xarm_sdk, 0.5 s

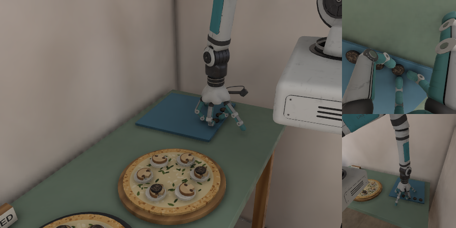R 420 -241 14, 0 0 -100, 58 82 0, 36, tips 0 -26 132, 113 -37 129, 16 21 132, -15 21 132, -112 -37 129. Base. Camera 107 694 574, 41 -78 -47, -89 -44 -5
arm.set_servo_cartesian([419.9, -241.2, 13.6, -179.9, -0.2, 144.7])
arm.set_gripper_position(192)
arm.move_thumb(0.0, -25.6, 132.3)
arm.move_index(112.8, -37.1, 128.8)
arm.move_middle(15.5, 20.9, 132.2)
arm.move_ring(-14.9, 21.1, 132.3)
arm.move_little(-112.5, -36.5, 129.2)
base.move(0.0, 0.0, 0.0)

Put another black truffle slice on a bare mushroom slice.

arm.set_servo_cartesian([419.7, -241.4, 8.9, -179.9, -0.1, 144.7])
arm.set_gripper_position(118)
arm.move_thumb(0.0, -17.3, 133.0)
arm.move_index(112.3, -36.6, 129.5)
arm.move_middle(10.4, 14.6, 133.0)
arm.move_ring(-10.6, 14.8, 133.0)
arm.move_little(-111.8, -36.2, 129.9)
